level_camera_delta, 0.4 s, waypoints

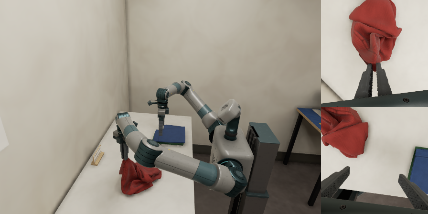R 28 780 1313, 0 100 0, 10 0 99, 128. L -193 833 1061, -1 100 0, 81 0 -59, 10. Base. Camera 1869, 1 42 91, 100 -3 0

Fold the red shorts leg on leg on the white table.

R500500500500500500500 L510434488500484500495
